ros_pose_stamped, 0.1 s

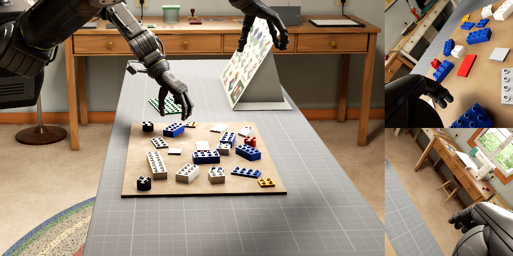R 581 -340 296, 0 0 -100, 100 0 0, 81, tips 13 -10 103, 18 89 104, 3 90 105, -11 90 102, -24 88 86. L 482 -56 64, 0 0 -100, -64 77 0, 54, tips 13 -6 105, 20 -73 106, 5 -73 105, -8 -34 56, -18 -33 50. Base. Camera -103 -1527 565, 38 87 -32, 92 -40 0
right_pose: {position: {x: 0.5808, y: -0.3402, z: 0.2960}, orientation: {x: 0.707, y: 0.708, z: 0.001, w: 0.000}}
right_gripper: {position: 0.0806}
right_thumb: {thumb_x: 0.0125, thumb_y: -0.0104, thumb_z: 0.1033}
right_index: {index_x: 0.0178, index_y: 0.0890, index_z: 0.1043}
right_middle: {middle_x: 0.0033, middle_y: 0.0896, middle_z: 0.1053}
right_ring: {ring_x: -0.0106, ring_y: 0.0899, ring_z: 0.1022}
right_little: {little_x: -0.0237, little_y: 0.0879, little_z: 0.0858}
left_pose: {position: {x: 0.4816, y: -0.0556, z: 0.0637}, orientation: {x: -0.338, y: 0.941, z: 0.001, w: 0.000}}
left_gripper: {position: 0.0540}
left_thumb: {thumb_x: 0.0127, thumb_y: -0.0061, thumb_z: 0.1046}
left_index: {index_x: 0.0197, index_y: -0.0727, index_z: 0.1056}
left_middle: {middle_x: 0.0052, middle_y: -0.0727, middle_z: 0.1053}
left_ring: {ring_x: -0.0084, ring_y: -0.0336, ring_z: 0.0559}
left_little: {little_x: -0.0179, little_y: -0.0331, little_z: 0.0504}
base: {forward: 0.0000, left: 0.0000, turn_left: 0.000}

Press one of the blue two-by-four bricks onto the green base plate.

right_pose: {position: {x: 0.5809, y: -0.3403, z: 0.2960}, orientation: {x: 0.707, y: 0.708, z: 0.000, w: -0.001}}
left_pose: {position: {x: 0.4815, y: -0.0573, z: 0.0540}, orientation: {x: -0.338, y: 0.941, z: 0.001, w: 0.000}}
left_gripper: {position: 0.0523}
left_thumb: {thumb_x: 0.0127, thumb_y: -0.0081, thumb_z: 0.1046}
left_index: {index_x: 0.0197, index_y: -0.0717, index_z: 0.1056}
left_middle: {middle_x: 0.0052, middle_y: -0.0707, middle_z: 0.1053}
left_ring: {ring_x: -0.0086, ring_y: -0.0335, ring_z: 0.0552}
left_little: {little_x: -0.0180, little_y: -0.0331, little_z: 0.0500}
